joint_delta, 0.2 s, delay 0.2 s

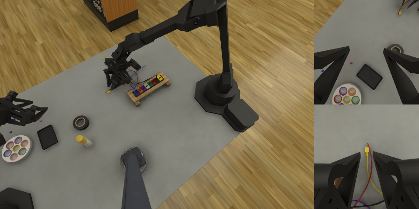R joints 44 24 103 45 39 95, 344 -65 30, -6 56 -82, 99 12 0, 23. L joints 40 -11 128 13 30 157, 336 207 128, 35 -44 -83, -80 -60 -2, 66. Camera -107 -33 647, 38 -24 -90, -53 -85 0

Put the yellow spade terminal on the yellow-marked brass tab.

R506506526524468484499
